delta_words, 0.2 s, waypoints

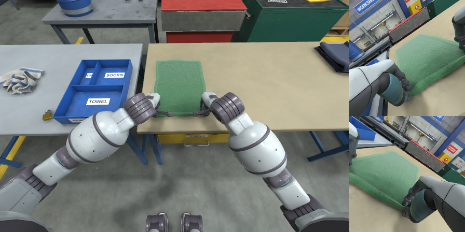R 151 597 398, 0 100 6, 0 -6 100, 1, tips 21 43 153, 30 65 154, 6 64 154. L -92 597 393, 1 100 5, 1 5 -100, 1, tips 18 -43 154, 31 -66 155, 5 -64 154. Base. Head 0 58. Camera 1439, 0 85 53, 100 0 0

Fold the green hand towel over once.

R right 1 up 8 away 4 tipaway 0 close 1t502521493i499489495m500495498 L left 1 up 8 away 5 tipaway 0 close 1t506477493i499514494m501504498 B500500500 E501500
